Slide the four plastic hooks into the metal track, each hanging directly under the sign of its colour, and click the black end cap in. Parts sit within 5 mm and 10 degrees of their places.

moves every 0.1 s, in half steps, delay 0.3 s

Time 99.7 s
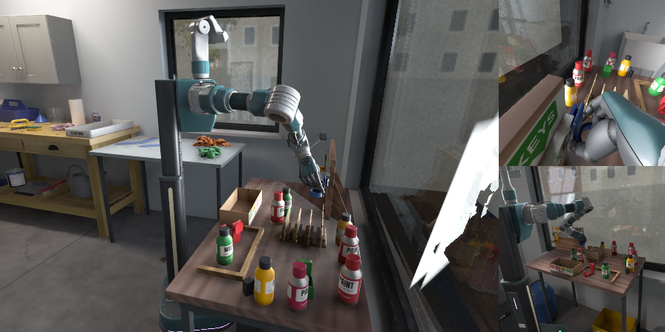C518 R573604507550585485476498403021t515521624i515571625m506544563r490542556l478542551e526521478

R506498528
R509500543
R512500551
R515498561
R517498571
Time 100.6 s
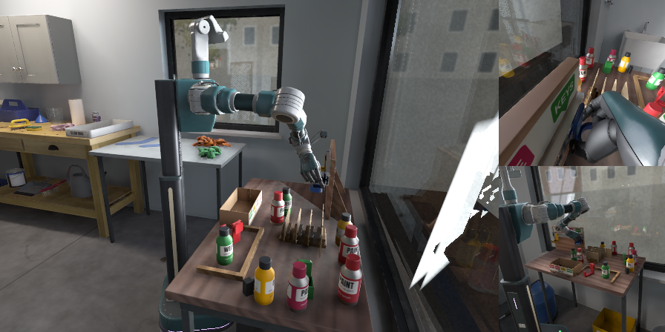C518 R577604523550586485476498403021t515521624i515571625m506544563r490542556l478542551e534524493

R520498589
R521498586
R519498580
R518498573
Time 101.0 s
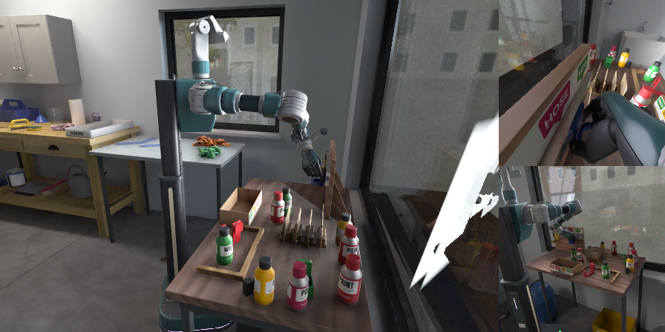C518 R582605539550586485476497403021t515521624i515571625m506544563r490542556l478542551e538526505

R516498563
R512500551
R508500539
R505498531
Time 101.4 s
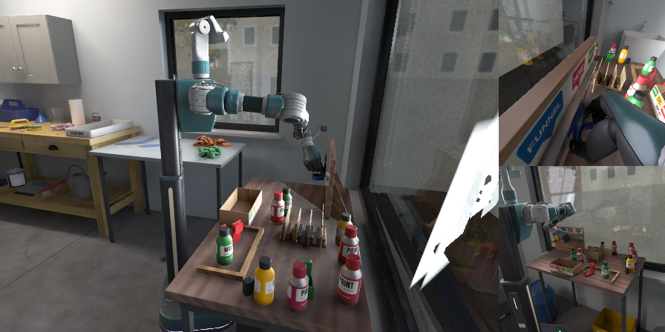C518 R586604555550586485476497403021t515521624i515571625m506544563r490542556l478542551e540529521

R501498519
hold
hold
R498498501500500500500
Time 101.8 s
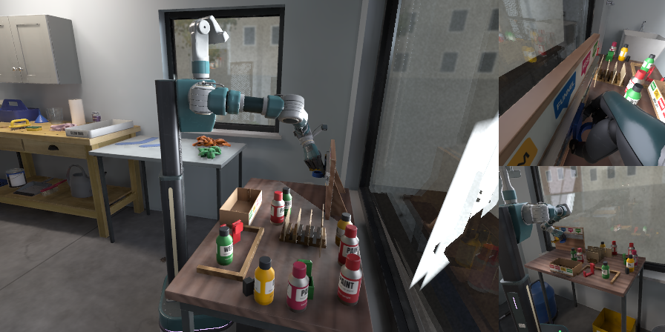C518 R588605564550586485476498403021t515521624i515571625m506544563r490542556l478542551e540531530

hold
Rt501508499i501492499r500501500
Rt500501500i500499500r500500499
Rt500499500i500501500r500499500
